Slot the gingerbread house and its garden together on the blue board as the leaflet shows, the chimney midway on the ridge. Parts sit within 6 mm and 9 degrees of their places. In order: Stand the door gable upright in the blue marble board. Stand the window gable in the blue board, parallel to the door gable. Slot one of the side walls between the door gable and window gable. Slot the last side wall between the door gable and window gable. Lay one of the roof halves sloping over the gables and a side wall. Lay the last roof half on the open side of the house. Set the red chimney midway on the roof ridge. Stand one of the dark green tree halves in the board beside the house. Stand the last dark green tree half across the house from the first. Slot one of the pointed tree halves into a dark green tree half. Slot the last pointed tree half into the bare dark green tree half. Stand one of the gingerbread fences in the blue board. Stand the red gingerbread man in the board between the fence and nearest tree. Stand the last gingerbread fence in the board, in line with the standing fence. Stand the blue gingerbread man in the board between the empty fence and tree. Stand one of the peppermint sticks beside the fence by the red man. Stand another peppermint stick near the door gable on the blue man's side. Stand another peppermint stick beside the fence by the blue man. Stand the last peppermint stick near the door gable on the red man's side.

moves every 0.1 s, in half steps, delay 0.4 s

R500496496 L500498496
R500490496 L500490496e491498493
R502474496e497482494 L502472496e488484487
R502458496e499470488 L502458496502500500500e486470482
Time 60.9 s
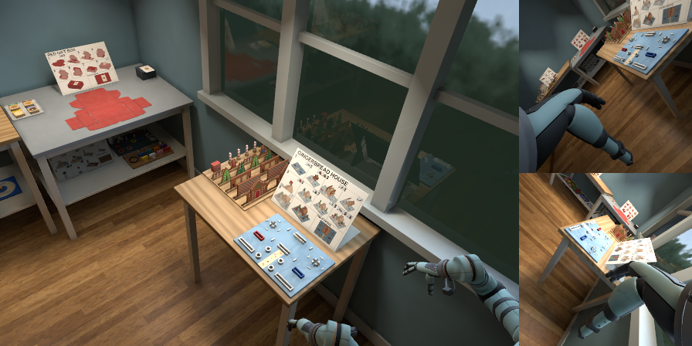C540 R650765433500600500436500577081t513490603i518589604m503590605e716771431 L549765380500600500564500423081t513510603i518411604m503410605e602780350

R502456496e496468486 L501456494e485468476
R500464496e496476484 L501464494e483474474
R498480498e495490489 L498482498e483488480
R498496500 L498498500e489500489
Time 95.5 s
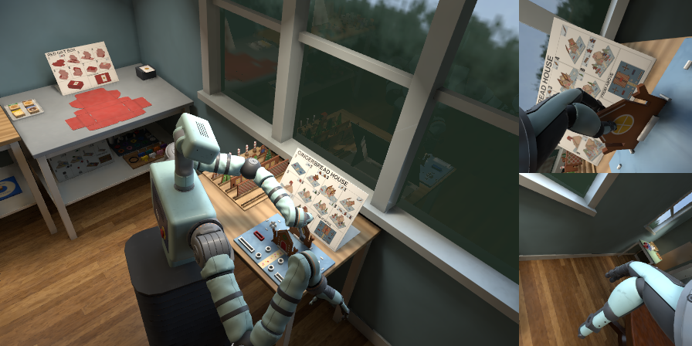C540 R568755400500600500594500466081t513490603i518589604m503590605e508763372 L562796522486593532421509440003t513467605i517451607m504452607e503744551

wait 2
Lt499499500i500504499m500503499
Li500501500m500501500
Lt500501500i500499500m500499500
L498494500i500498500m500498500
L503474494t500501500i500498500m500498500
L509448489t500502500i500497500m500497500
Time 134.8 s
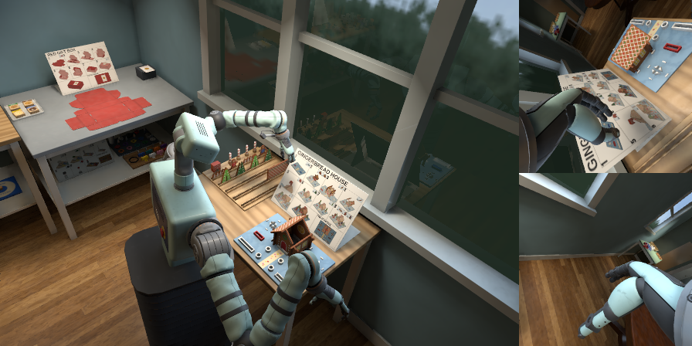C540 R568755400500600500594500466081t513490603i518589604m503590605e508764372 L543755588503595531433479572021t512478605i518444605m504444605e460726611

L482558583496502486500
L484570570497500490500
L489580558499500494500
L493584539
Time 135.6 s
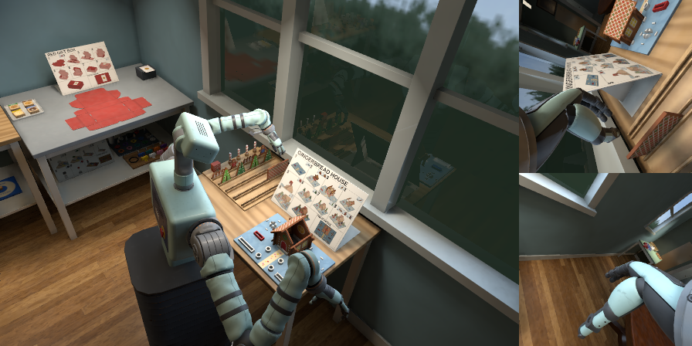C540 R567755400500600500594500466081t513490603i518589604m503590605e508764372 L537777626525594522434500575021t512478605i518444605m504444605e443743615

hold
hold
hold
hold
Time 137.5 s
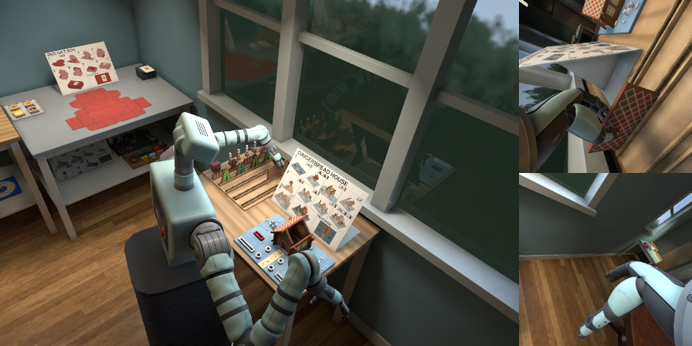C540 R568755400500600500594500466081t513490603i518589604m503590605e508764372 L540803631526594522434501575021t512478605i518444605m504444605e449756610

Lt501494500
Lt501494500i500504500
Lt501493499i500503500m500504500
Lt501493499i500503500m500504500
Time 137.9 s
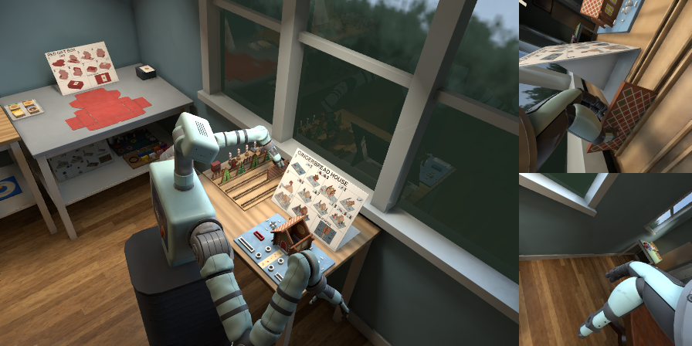C540 R567755400500600500594500466081t513490603i518589604m503590605e508764372 L539803631526594523434500575021t512477605i518444605m504444605e450756610

Li500503500m500505500
Li500503500m500505499
Lt500496499i500503500m500506498
Lt500493499i500503500
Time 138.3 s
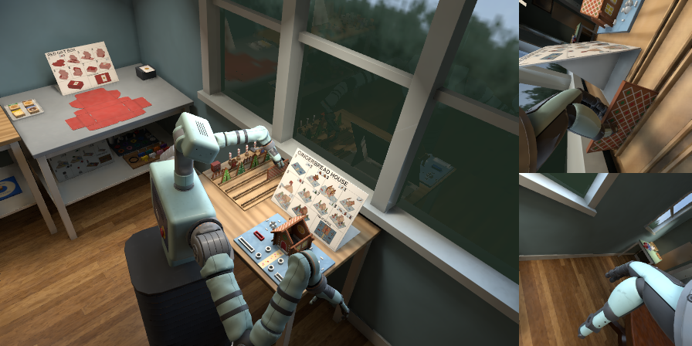C540 R568755400500600500594500466081t513490603i518589604m503590605e508764372 L539803632526594523434500575008t513469604i518448605m504449606e450756610

Lt500491498i500503500
Lt499490497i500503500
Lm500505498
L498496500t498492497
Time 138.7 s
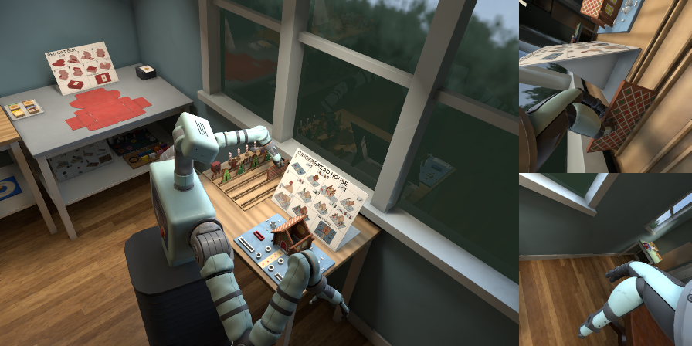C540 R568755400500600500594500466081t513490603i518589604m503590605e508764372 L539803632526594523434500575004t514468605i518451605m504452606e450756610

L498484500
L500470500
L498462500
L498462498
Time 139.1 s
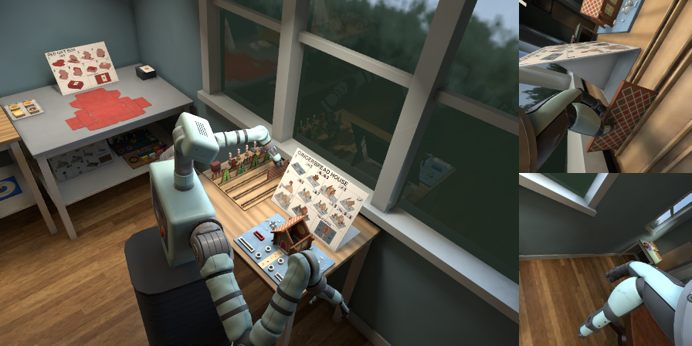C540 R567755400500600500594500466081t513490603i518589604m503590605e508764372 L539803631526594523434500575003t513466605i518451606m503451607e450756610

L498474498
hold
hold
hold
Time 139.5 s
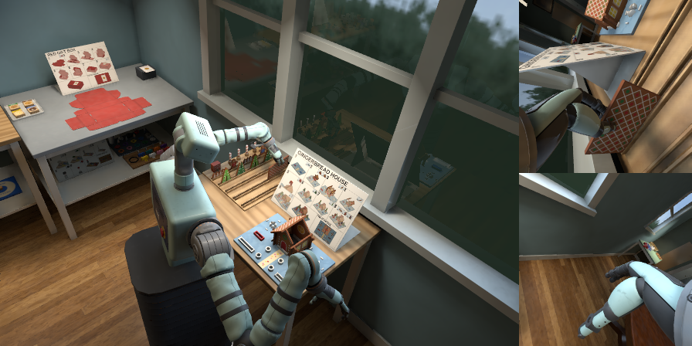C540 R568755400500600500594500466081t513490603i518589604m503590605e508764372 L539799632526594523434500575003t512467605i518451606m503451607e449754611

L485476496
L473452491
L462434483
L454422473
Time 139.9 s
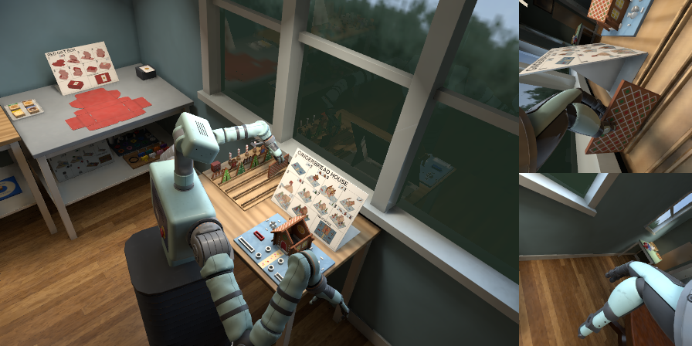C540 R568755400500600500594500466081t513490603i518589604m503590605e508764372 L540796632526594523434500575003t512466605i518451606m503451607e449752611

L455416463496500498500
L462414452493502495500
L471418441491502495500
L480420434489502493500
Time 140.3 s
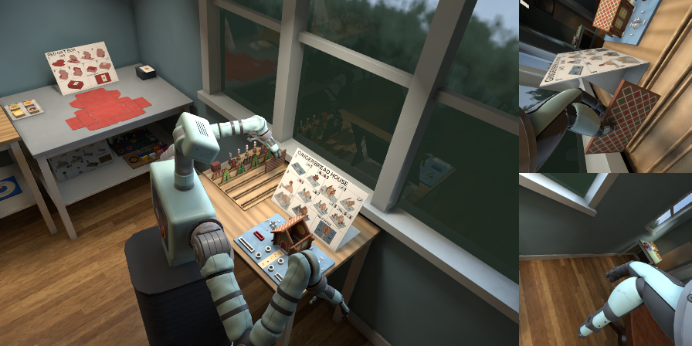C540 R568755400500600500594500466081t513490603i518589604m503590605e508764372 L534785629526594523433500575003t512466605i518451606m503451607e442749614

L489426425489502493500
L494432418489502493500
L500440413489502491500
L505444409489502491500
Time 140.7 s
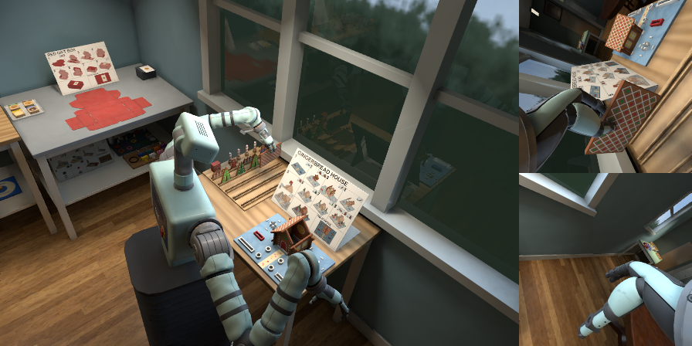C540 R567755400500600500594500466081t513490603i518589604m503590605e508764372 L526767618529594519434505575003t512466605i518451606m503451607e431740617

L509450406489502491500
L512458404487504492500
L516464401487504492500
L518470401489502491500
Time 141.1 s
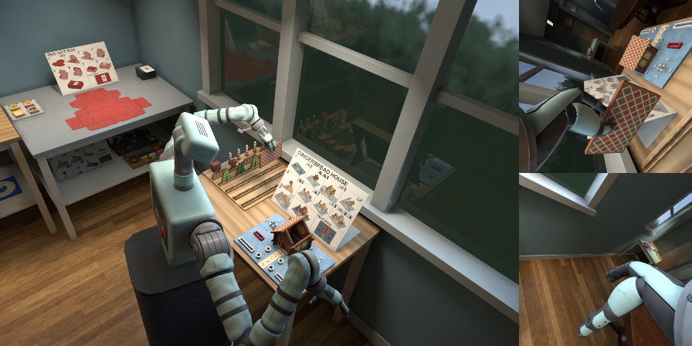C540 R567755400500600500594500466081t513490603i518589604m503590605e508764372 L526754600535593512435514575003t512466605i518451606m503451607e427734618

L520474401489502489500
L520480401487502490500
L522486399487502490500
L522492399489502491500
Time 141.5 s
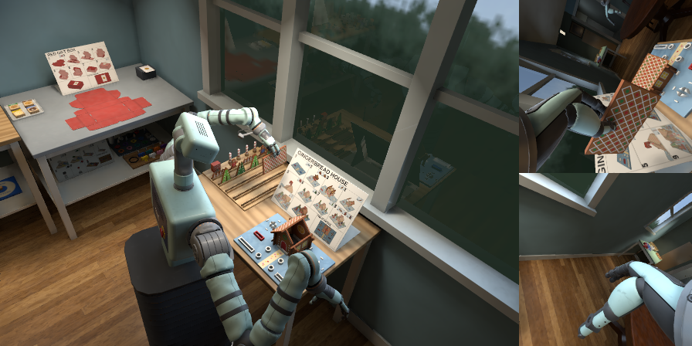C540 R568755400500600500594500466081t513490603i518589604m503590605e508764372 L529746578540592504438524574003t512466605i518451606m503451607e432733618

L524498400489504491500
L524504400489504489500
L526512402491502489500
L527520404491502491500
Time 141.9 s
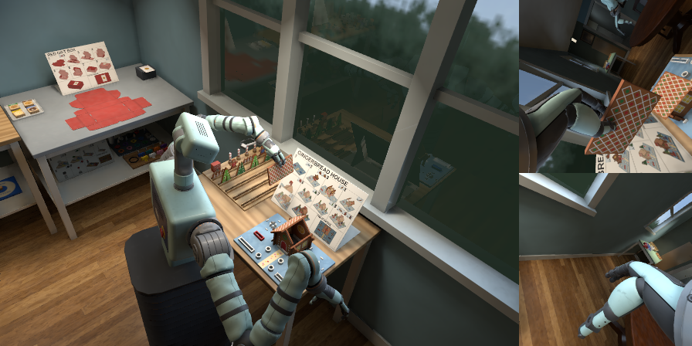C540 R568755400500600500594500466081t513490603i518589604m503590605e508764372 L535742556546589496440535572003t512466605i518451606m503451607e444734616

L529528408489502491500
L532536412489500491500
L532548418491500493500
L533558425493502493500
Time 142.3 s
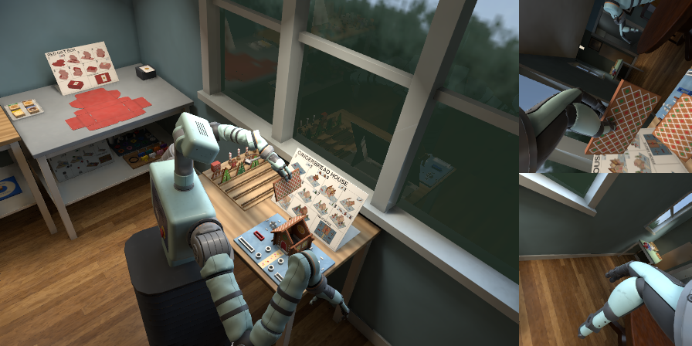C540 R568755400500600500594500466081t513490603i518589604m503590605e508764372 L541744534552585489444543571003t512466605i518451606m503451607e459740610

L537570439493502493500
L539578453495500495500
L537580471
L533578486
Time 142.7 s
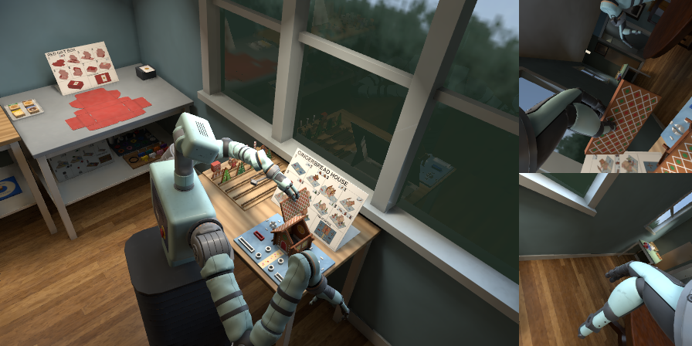C540 R568755399500600500594500466081t513490603i518589604m503590605e508764372 L548754515556581482447551568003t512466605i518451606m503451607e473753598

L522566497
L511550505
L503526506
hold
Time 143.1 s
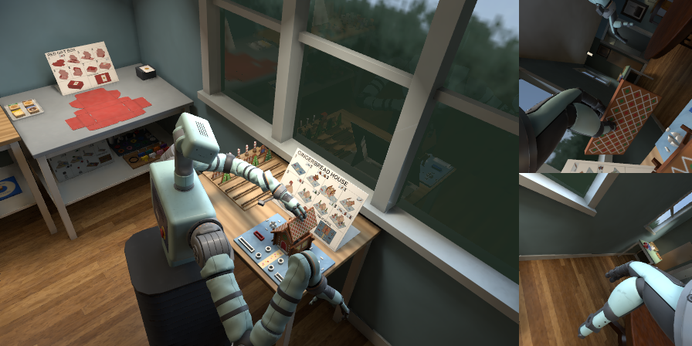C540 R568755399500600500594500466081t513490603i518589604m503590605e508764372 L557770505558579479449555567003t512466605i518451606m503451607e476767587

hold
hold
hold
hold
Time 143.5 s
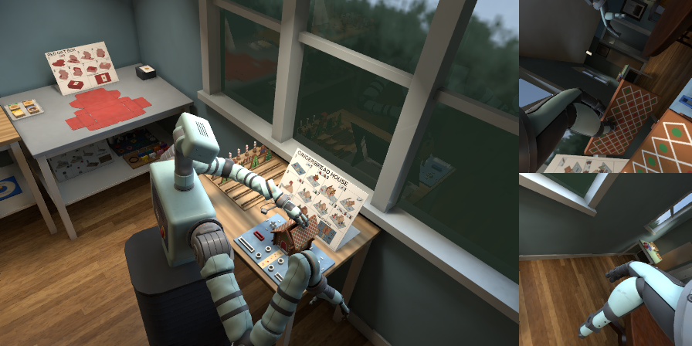C540 R568755400500600500594500466081t513490603i518589604m503590605e508764372 L560780506558579480449555567003t512466605i518451606m503451607e475772584

L496496502
hold
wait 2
L495508505500504498500
L491518511498506498500
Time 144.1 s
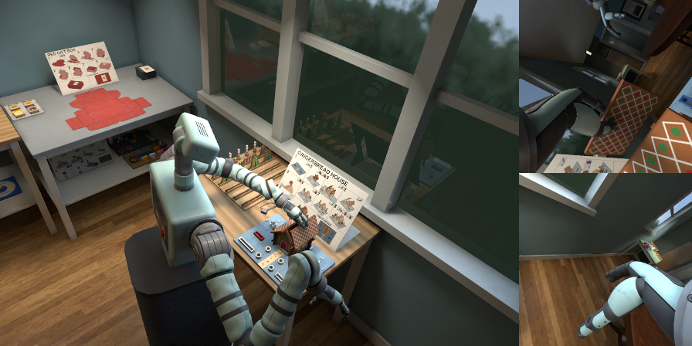C540 R568755400500600500594500466081t513490603i518589604m503590605e508764372 L560780506558579480449555567003t512466605i518451606m503451607e475772584

L489518511
L491514507
L493512507
L495510505
L494506503
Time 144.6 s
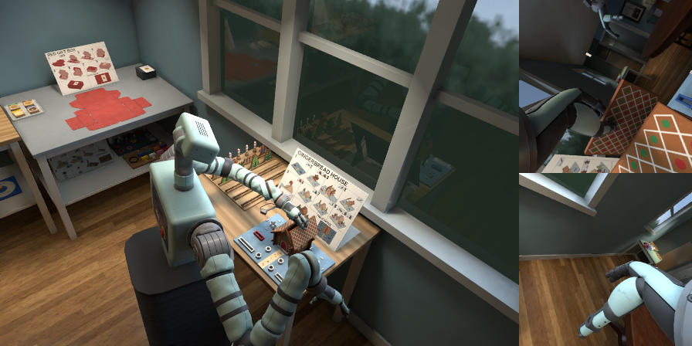C540 R568755399500600500594500466081t513490603i518589604m503590605e508764372 L559782507558578478451555567003t512466605i518451606m503451607e473772585

L496500502
hold
hold
Lt500498499i500497500m500496500
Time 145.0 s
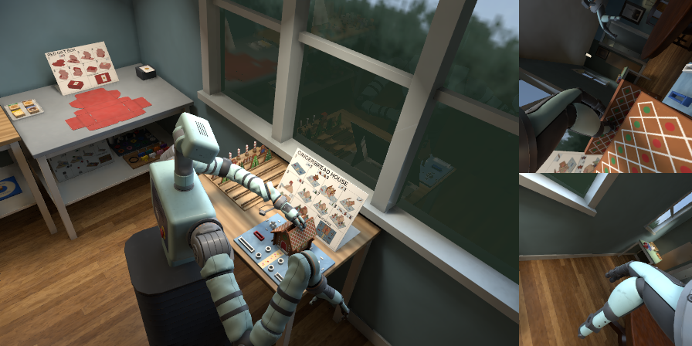C540 R568755400500600500594500466081t513490603i518589604m503590605e508764372 L558785508558578477451555567003t512466605i518451606m503451607e471774586

Lt500497498
Li499496500
Lt499496498i499496500m501496500
hold
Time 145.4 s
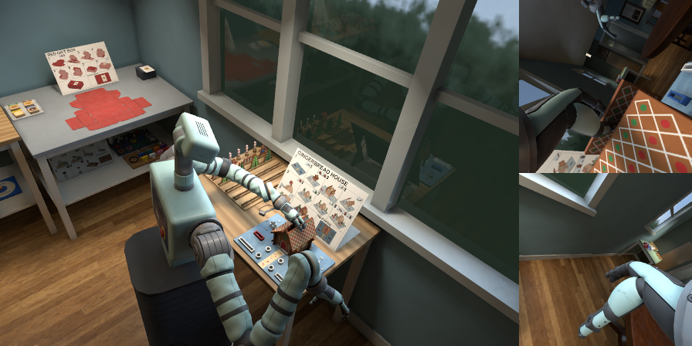C540 R568755400500600500594500466081t513490603i518589604m503590605e508764372 L558786508558578477451555567003t512466605i518451606m503451607e471774586

Lt499498500i501496501m500496500
Lt500500501m499495500
Lt500502501i501499500m499497500
hold
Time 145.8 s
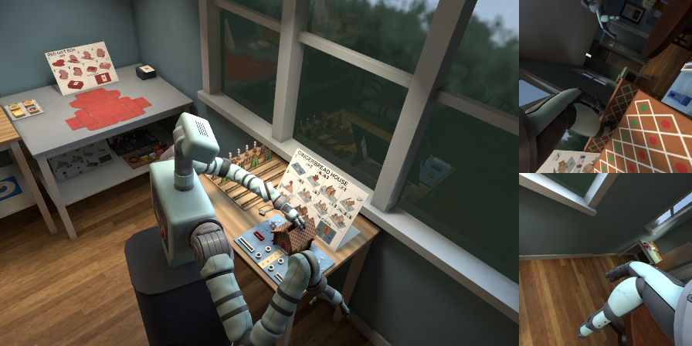C540 R568755400500600500594500466081t513490603i518589604m503590605e508764372 L558786508558578477451555567006t512464603i518445607m504446607e471774586

hold
Lt501501500
hold
hold
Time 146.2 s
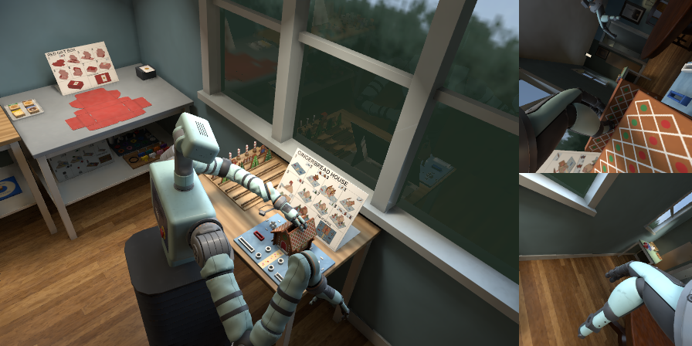C540 R568755400500600500594500466081t513490603i518589604m503590605e508764372 L558786508558578477451555567009t512464604i519443607m503441607e471774586

L493492505
L489488509
L487486512
L487484510
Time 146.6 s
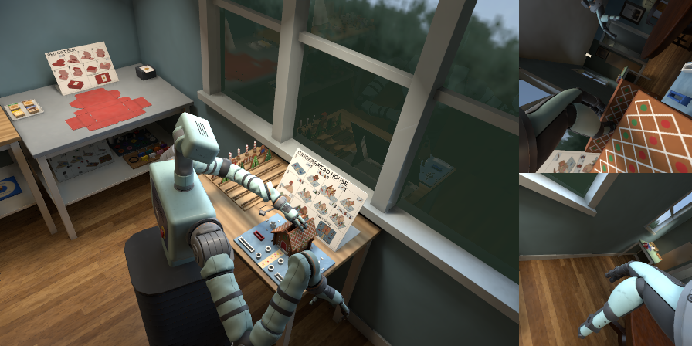C540 R568755400500600500594500466081t513490603i518589604m503590605e508764372 L558786508558578477451555567011t512465604i519443607m503441607e471774586

L489484511
L489486511
L489486509
L489484509
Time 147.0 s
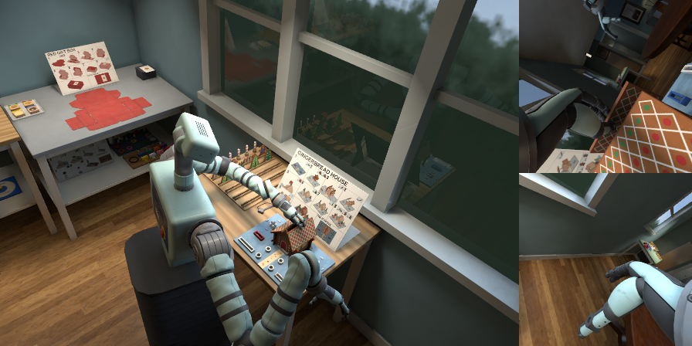C540 R568755400500600500594500466081t513490603i518589604m503590605e508764372 L556784510558578478451555567011t512466604i519443607m503441607e470773588

L491472507i500499500
L495458505i500498499m500499499
L497446504i499496500
L496444502
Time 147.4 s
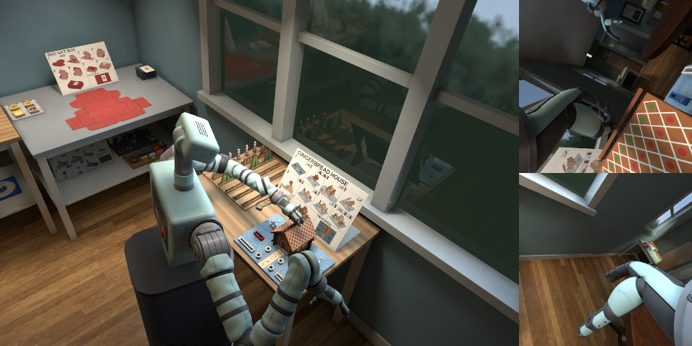C540 R568755400500600500594500466081t513490603i518589604m503590605e508764372 L554781512558578478451555567011t512466604i519443607m503441607e469771590

L496464500i499499499
L496486500i500499499
L496496502
Li500500499
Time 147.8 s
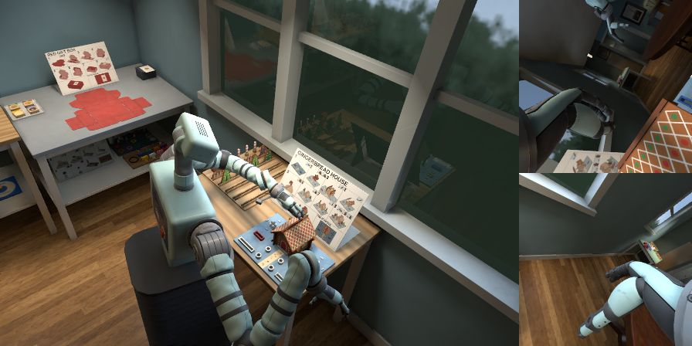C540 R568755400500600500594500466081t513490603i518589604m503590605e508764372 L554772513558578478451555567012t512466604i518440606m503441606e470767593

Li500501500
hold
L497490510t500515501i500501500
L497476529t500521501i500495500m501495500
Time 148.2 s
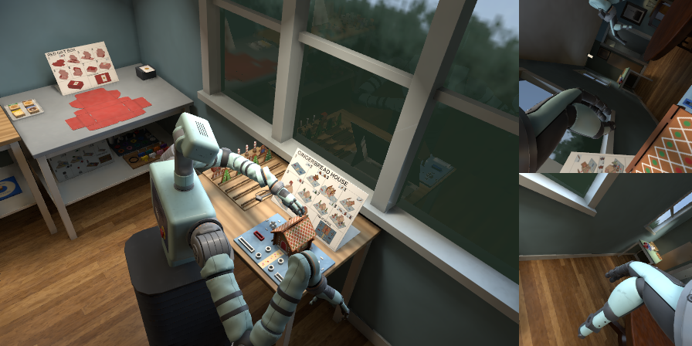C540 R568755400500600500594500466081t513490603i518589604m503590605e508764372 L553769513558578477451555567013t513465604i518439606m503440606e471764594

L498472553502496502500t500524501i500489500m501489500
L497476579504488503500t500521500i500485500m500485499
L493486593504482503500
L490492602504478503500
L486498604505476505500
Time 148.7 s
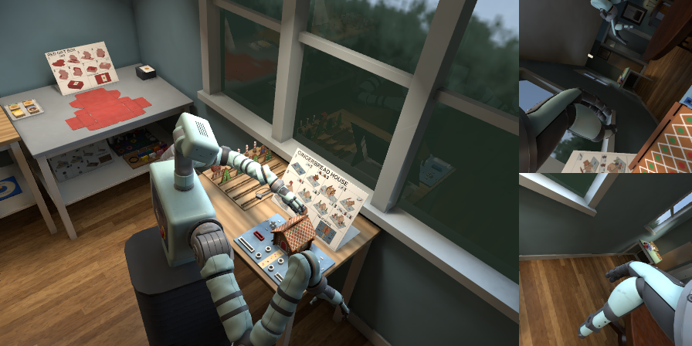C540 R568755399500600500594500466081t513490603i518589604m503590605e508764372 L553767516558578478451555567023t513476605i518440605m503439606e470762596

L484502603507474507500
L480506601507472509500t500501500e447488527
L476506600507470509500
L470508598507468509500
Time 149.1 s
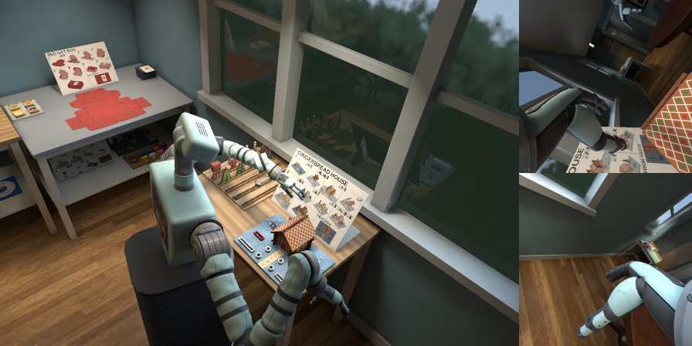C540 R568755400500600500594500466081t513490603i518589604m503590605e508764372 L553764536558581487442552562058t512495605i518425605m503425605e462755605

L465510597505466509500
L461512595505466509500
L457514592505466511500
L452514586506464513500
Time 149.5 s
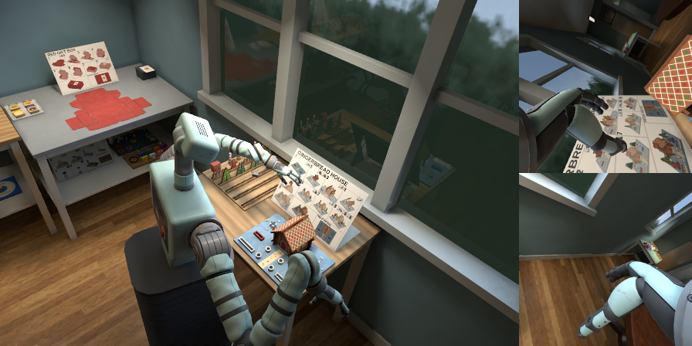C540 R568755400500600500594500466081t513490603i518589604m503590605e508764372 L549766558554584503427545551060t512497605i518425605m503425605e450751611

L450516583504464514500
L447518577503464512500
L442518573503464512500
L436518572502464514500
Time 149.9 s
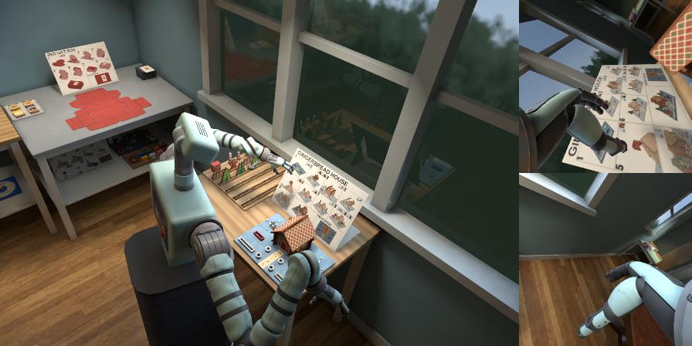C540 R568755400500600500594500466081t513490603i518589604m503590605e508764372 L541769580544588518413537532060t512497605i518425605m503425605e437748615

L432520569500464514500
L427520563499464512500
L423522562499466512500
L421524560499466512500
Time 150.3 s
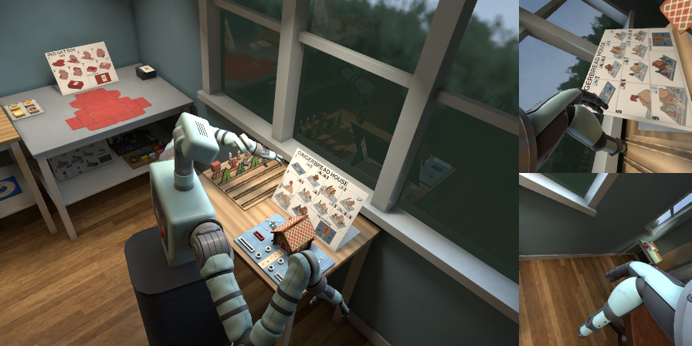C540 R568755400500600500594500466081t513490603i518589604m503590605e508764372 L531773596531590529405529511060t512497605i518425605m503425605e426743617

L416524555497466512500
L412526551497468512500
L411526547497468512500
L409528543497470510500
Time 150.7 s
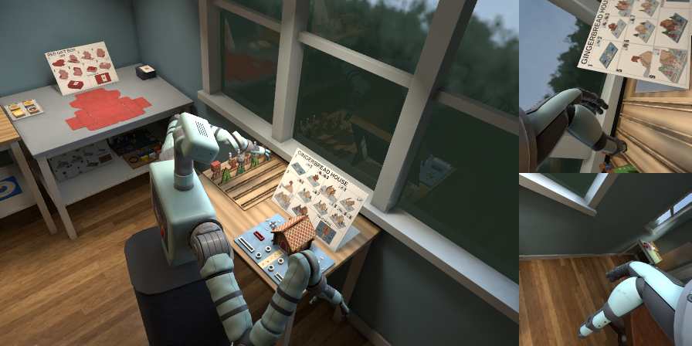C540 R568755400500600500594500466081t513490603i518589604m503590605e508764372 L513779613512593535403519482060t512497605i518425605m503425605e415735616

L408530539495472509500
L408530535495474509500
L405532532497476508500
L409536527497478508500
